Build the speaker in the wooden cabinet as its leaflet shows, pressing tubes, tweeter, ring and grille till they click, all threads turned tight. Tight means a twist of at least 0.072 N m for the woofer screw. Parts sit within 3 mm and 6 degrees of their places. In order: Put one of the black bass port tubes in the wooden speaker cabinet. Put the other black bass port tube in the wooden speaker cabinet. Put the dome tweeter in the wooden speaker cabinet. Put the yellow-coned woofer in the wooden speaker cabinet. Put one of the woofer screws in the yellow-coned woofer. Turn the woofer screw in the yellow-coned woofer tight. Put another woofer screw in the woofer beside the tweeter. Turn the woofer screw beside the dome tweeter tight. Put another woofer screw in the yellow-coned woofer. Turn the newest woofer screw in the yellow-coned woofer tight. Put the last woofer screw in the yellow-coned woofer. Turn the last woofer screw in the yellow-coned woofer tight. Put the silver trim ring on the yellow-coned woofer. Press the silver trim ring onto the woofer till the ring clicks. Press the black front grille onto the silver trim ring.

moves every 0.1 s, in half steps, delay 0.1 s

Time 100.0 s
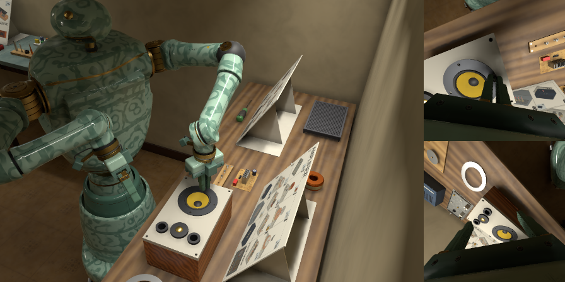C538 R444682423535591477456538582096e363641399 L492707453500600500591500542008e515622517

L500500500500486500510e496492498
L498500500500432500507
L500500500500400500500
L500500500500392500500
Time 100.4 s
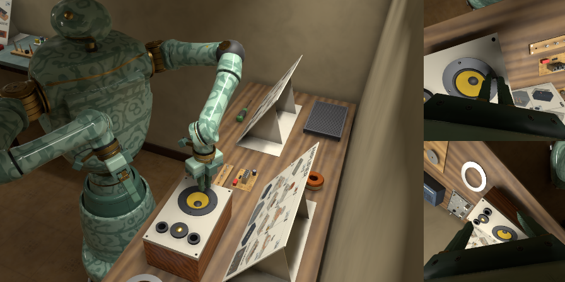C538 R444682422535591477456538582096e363641399 L492707453500600501567499574015e514621516

L500498502500392500500
L500498502500392502500
L500500500498392502500
L500500500500392500500
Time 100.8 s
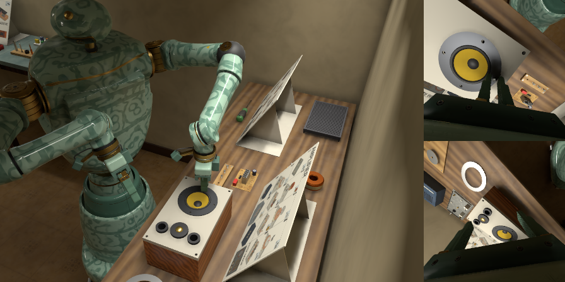C538 R444682422535591477456538582096e363641399 L492707453500600500491500600015e515622517

L498500502500392500500
L498498500500392500500
L500498502500392500500
L500498500500392500500
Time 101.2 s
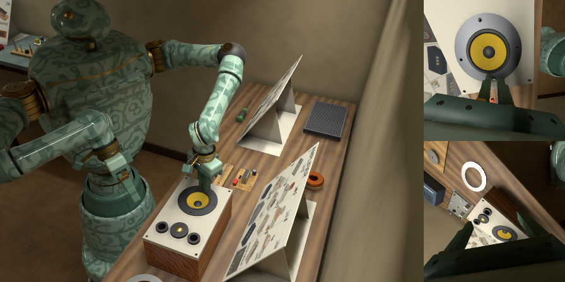C538 R444682422535591477456538582096e363641399 L492707453500600501421500561015e516624517

L500500500500392500500
L500500502500390500500
L498498502500390500500
L498498500498392500500
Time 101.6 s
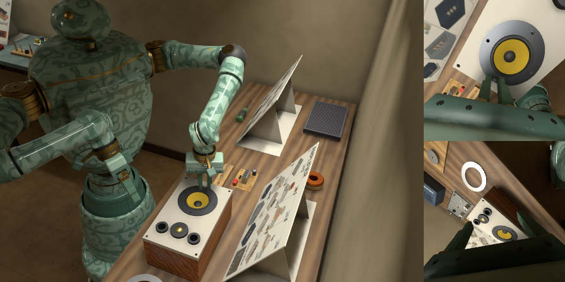C538 R444682423535591477456538582096e363641399 L492707453500600501402500482015e516626517

L500500500500392500500e502504502
L500500502500392500500
L500498502500392500500
L500498502500392500500
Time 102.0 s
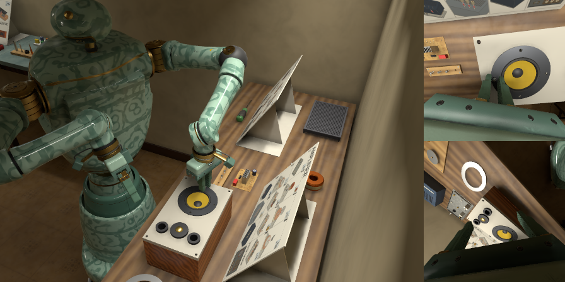C538 R444682422535591477456538582096e363641399 L492707453500600500447500415015e517627518

L500500500500392500500
L500500500500392500500
L500498502500392500500
L500500502500392500500e502504502
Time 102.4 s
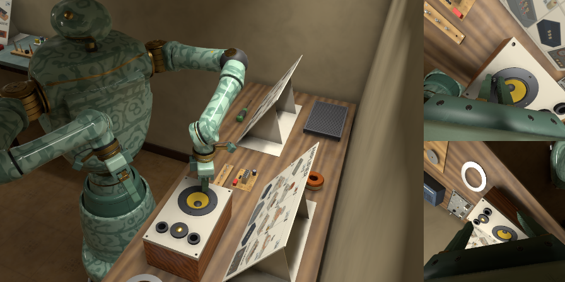C538 R444682422535591477456538582096e363641399 L492707453500600501526501404015e518629518

L498500500500416500500
L498498500500460500500
hold
hold
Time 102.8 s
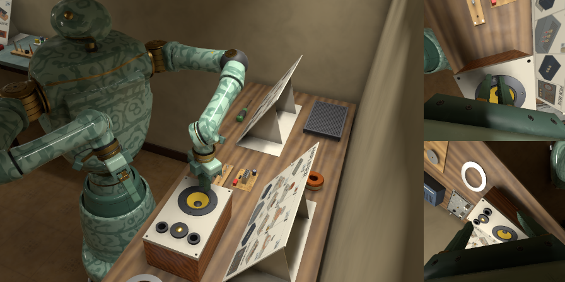C538 R444682422535591477456538582096e363641399 L492707453500600501561500421015e518630518

L500500502500502500485
hold
hold
hold
L500498502500508500500
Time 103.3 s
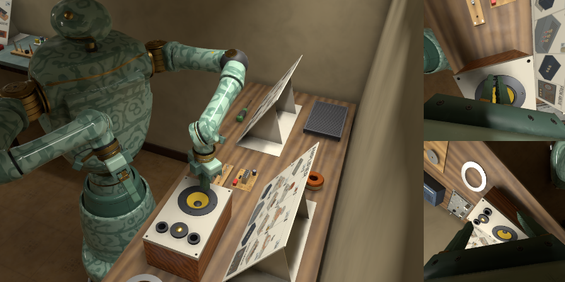C538 R444682422535591477456538582096e363641399 L492707453500600501560500420008e518630518

L500498502500550500500
L500498502500594500500
L498498500500612500500
L498498500500616500500
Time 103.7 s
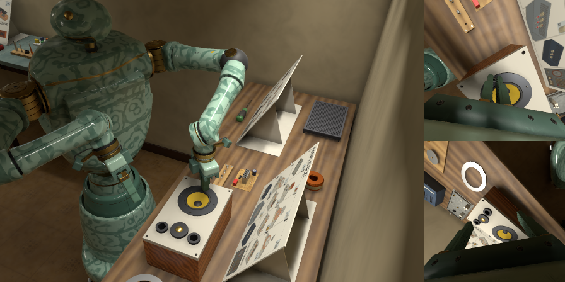C538 R444682422535591477456538582096e363641399 L492707453500600501516501401008e517628518

L498498502500616500500
L498498502500616500500
L498498502500616500500
L498498502498618498500
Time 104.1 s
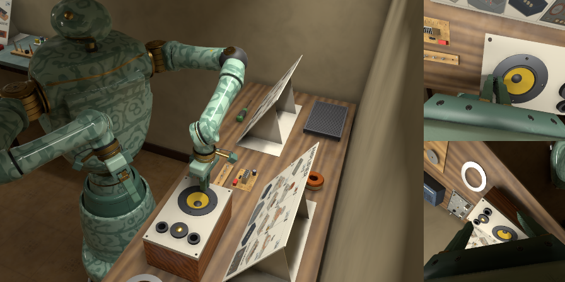C538 R445682422535591477456538582096e363641399 L492707453500600501434500425008e517627518

L498498502498618498500
L500498502500616500500
L500498502502616500500
L500498502500616498500e494486496
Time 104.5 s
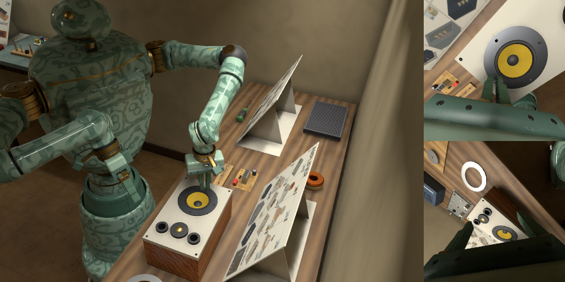C538 R444682422535591477456538582096e363641399 L492707453500600500400500505008e516625517

L500498500500616498500
L500498500500618500500
L500498500500618500500
L500498500500616498500
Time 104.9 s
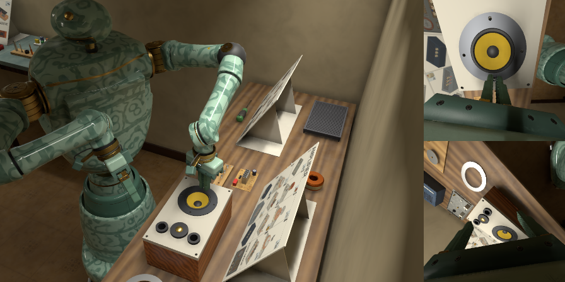C538 R444682423535591477456538582096e363642399 L492707453500600501441499581008e515623517

L500498500500616498500
L498500500500618500500
L500500500500618500500
L500500500500610500500
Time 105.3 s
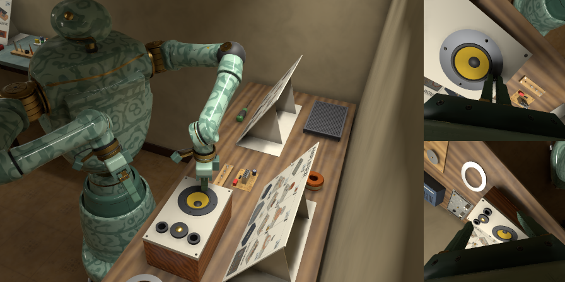C538 R444682423535591477456538582096e363642399 L492707453500600501526499597008e515622516

L500500500500568500500
L498498500500524500510
L498498500500504500507
hold
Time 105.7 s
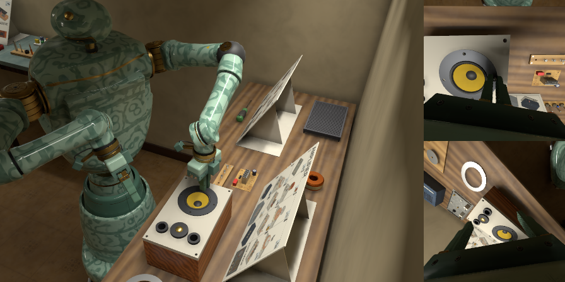C538 R444682423535591477456538582096e363642399 L492707453500600501563499578018e515622516

hold
L500500502498500500485
hold
hold
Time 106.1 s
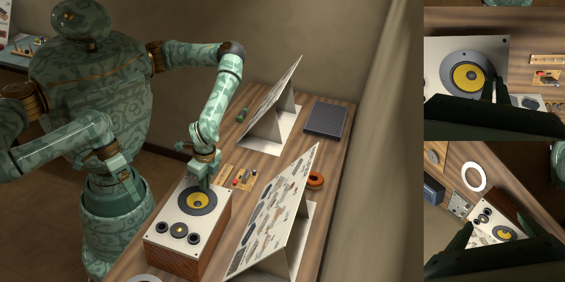C538 R444682423535591477456538582096e363642399 L492707453500600500563500578007e515622517

hold
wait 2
L500500500500508500500
L500500500500514500500
L500500500500512500500
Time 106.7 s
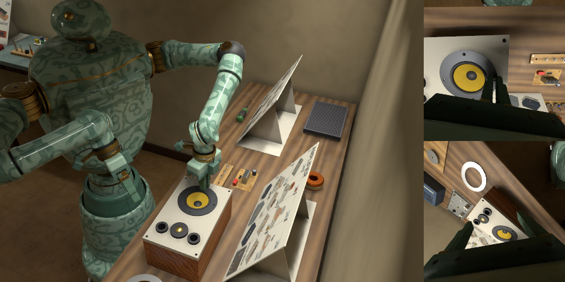C538 R444682423535591477456538582096e363642399 L492707453500600500566500575007e515622517

L500500500500498500500
hold
hold
hold
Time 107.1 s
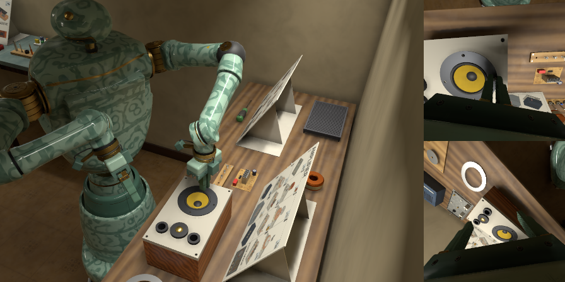C538 R444682423535591477456538582096e363642399 L492707453500600500566500575007e515622516

hold
L500500500500500500511
hold
hold
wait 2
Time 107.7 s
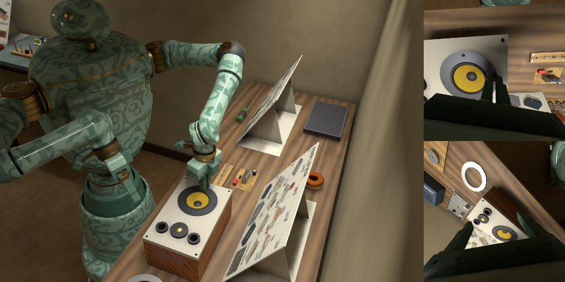C538 R444682423535591477456538582096e363642399 L492707453500600500566500575018e515622516

hold
L500494504500498500500
L503476516500486500500
L510462533500468500500
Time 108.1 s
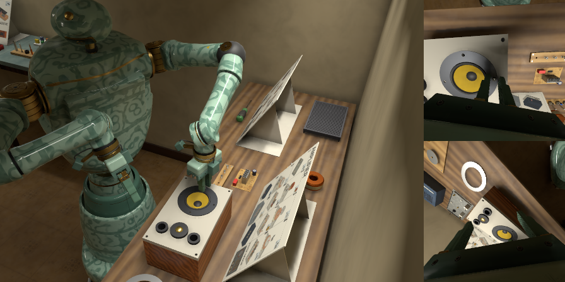C538 R444682422535591477456538582096e363642399 L492706454500600501565500576018e516621518

L519472559500444500500
L528490582500422502500
L531500590500412502500
L531504592500410500500
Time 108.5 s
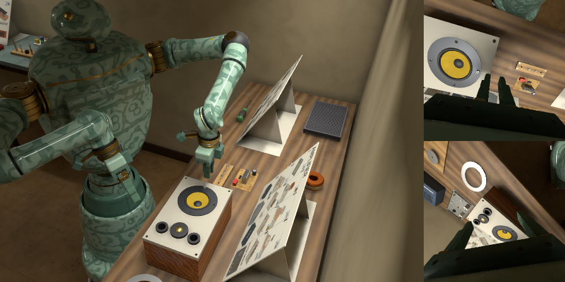C538 R444682423535591477456538582096e363642399 L497701468500600500522501597018e522618534

L529512586502410500500
L528528582502412502500
L526550572502412502500e518546571
L523566563502410500500e517556559
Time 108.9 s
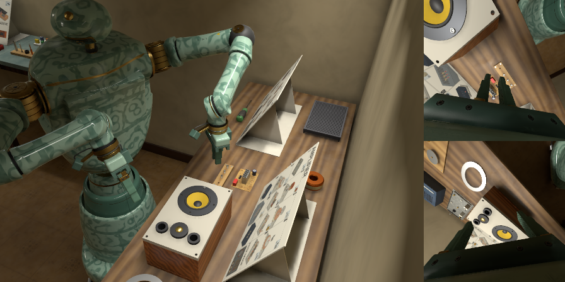C538 R444682423535591477456538582096e363642399 L504706486500600499456501590018e527624552

L519576551502410500500e512560541
L514580537500416498500e507554520
L507580520500438498500
L502570506500462500500
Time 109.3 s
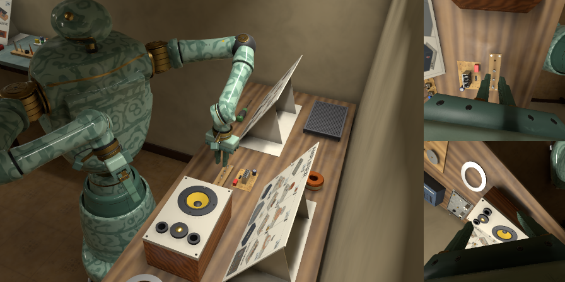C538 R444682423535591477456538582096e363642399 L508723495500600500411500545018e529636558

L500542502500482500500
hold
hold
hold
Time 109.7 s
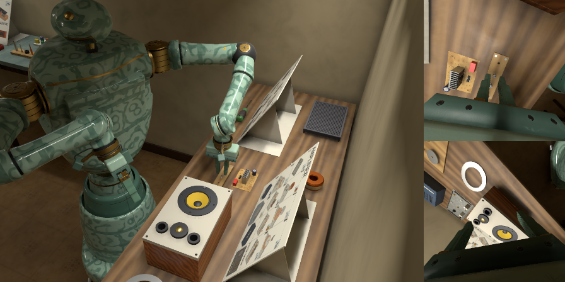C538 R444682423535591477456538582096e363642399 L508730496500600500406500534018e529639556

L500500500500500500500
hold
hold
L498498502
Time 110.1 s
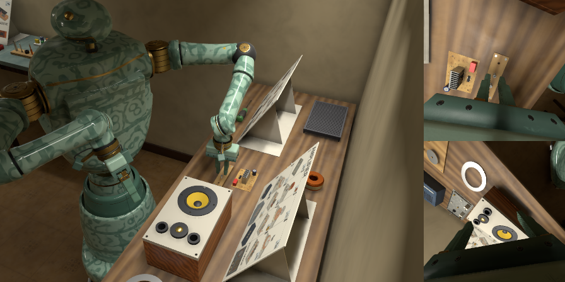C538 R444682423535591477456538582096e363642399 L508730496500600500406500534018e529639556

hold
hold
L500508500
L500516500
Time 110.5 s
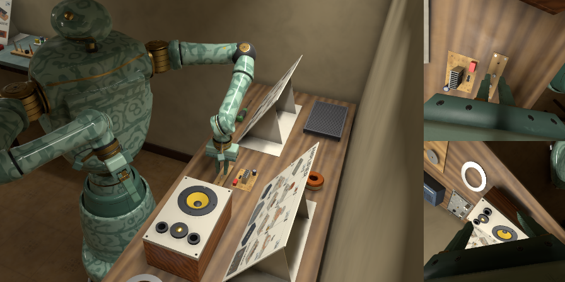C538 R444682423535591477456538582096e363642399 L508731496500600500406500534018e529640556

L500516502
L500514502
L500510500
L500506500
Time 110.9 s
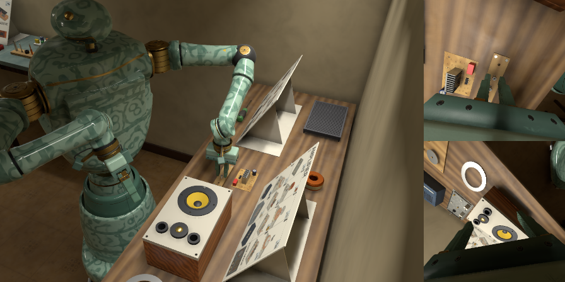C538 R444682423535591477456538582096e363642399 L508734496500600500406500534018e529642555

L498504500
hold
hold
L500498502500500500482
hold
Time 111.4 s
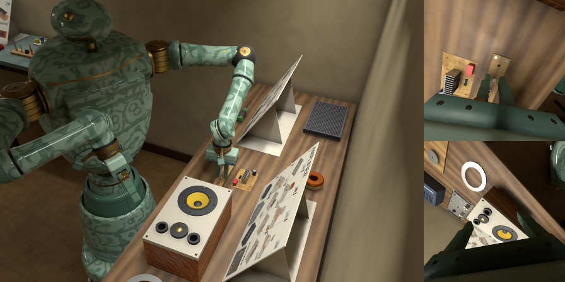C538 R444682423535591477456538582096e363642399 L507735496500600500406500534018e529642555

hold
hold
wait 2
R490470499498500502500 L498466500500492500500
R482438497498502502500 L498432500500480500500
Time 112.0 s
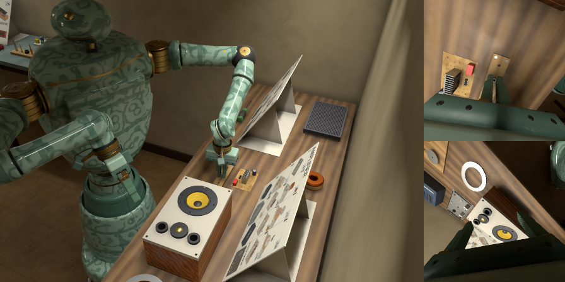C538 R444682423535591477456537582096e363640399 L507734496500600500406500533008e529641556

R474412497496502502500 L498408500500454500500
R470400496496502504500 L494400496500428502500
R464398496496502506500 L487404475500414502500e496462494
R454404494496502506500 L480412455502410502500
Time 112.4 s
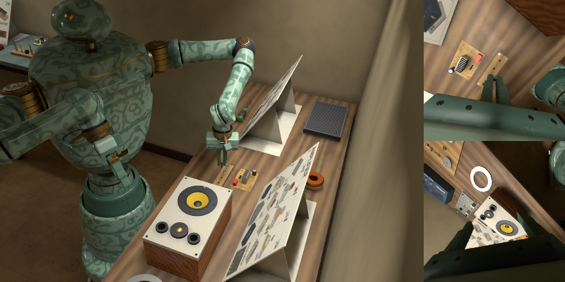C538 R438662422533591474457539581096e359627401 L507714495500600499400500492008e528633560

R429434488494504504500 L475416441502410502500
R407468485494504504500 L473420436500412500500
R407490487496502504500 L472424432500412500500
R422498492498502504500 L470432430500412502500
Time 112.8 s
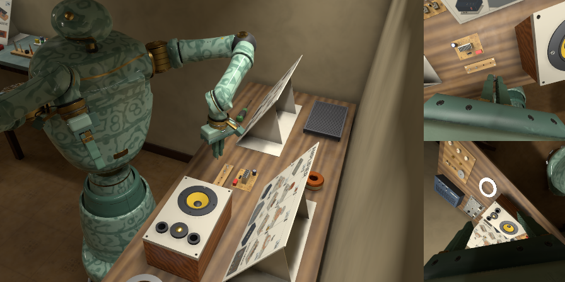C538 R422650419530590470457541581096e343623403 L502696482501600500428500431008e527627547

R456500496 L468458420500412502500
L465484410500412500500
L463496404500412500500
L461500402498412500500
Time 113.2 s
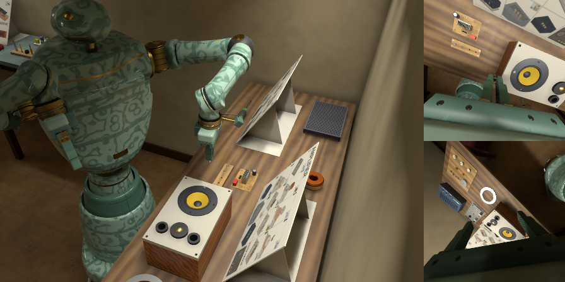C538 R414650419529591469457541581096e338624404 L494688463500600501487501401008e522626528

L461510404498412500500
L463520406498412500500
L467530408498412500500
L469540412498414498500
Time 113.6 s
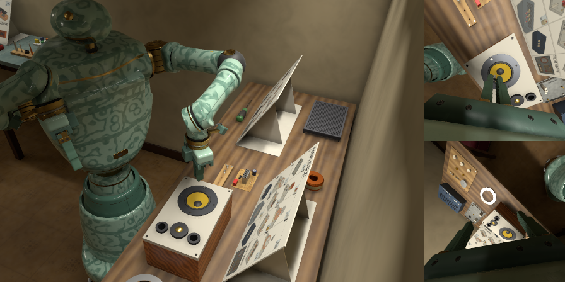C538 R414650419529591469457541581096e338624404 L486691442499600501552501415008e511632508

L474548430498432498500
L482548453496454498500
L493532478496476500500
L500512494
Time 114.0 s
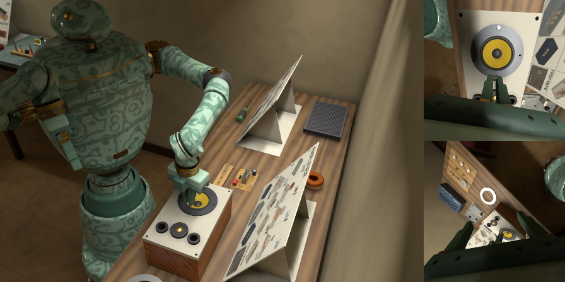C538 R414650418529591469457541581096e338624404 L480700429500600500584500446008e503639498

hold
hold
hold
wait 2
L502500500
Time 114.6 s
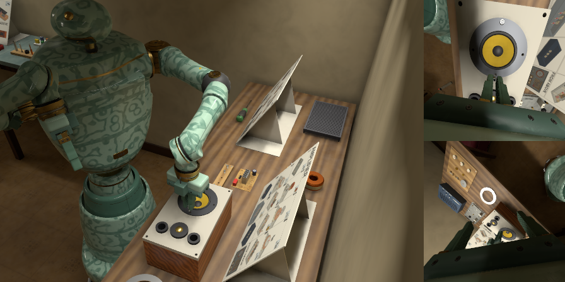C538 R414650418529591469457541581096e338624404 L480701428500600500585500447008e503639498

L504504498502500498500
L504506498
L502506500
L500504500
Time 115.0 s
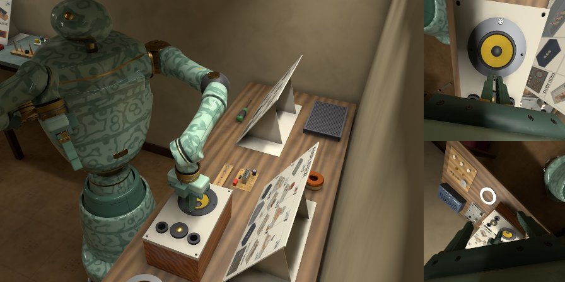C538 R414650418529591469457541581096e338624404 L481702428500600501585500447008e502640497

L500504500
hold
L498502502
L498502502
